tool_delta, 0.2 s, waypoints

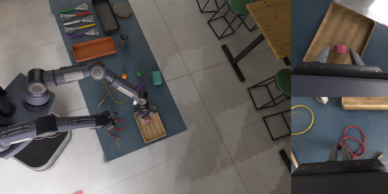R 119 1582 427, 49 82 28, 50 -1 -87, 12. L 342 1569 438, 34 86 -37, -73 0 -68, 60. Camera 1604, 19 92 35, 98 -20 0

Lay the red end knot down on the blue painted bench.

R500500499500500500522 L500500483500500500500
